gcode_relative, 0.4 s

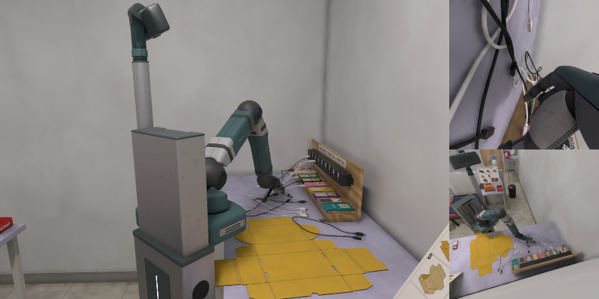R 693 133 38, 74 -36 -57, 51 85 12, 48, tips 15 3 124, 15 90 125, 7 43 75. Base. Camera -574 -739 580, 68 71 -20, 72 -70 -3

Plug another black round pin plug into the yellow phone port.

G91 G1 X-0.7 Y-0.9 Z-18.9 A0.0 B0.0 C0.0 S48.1
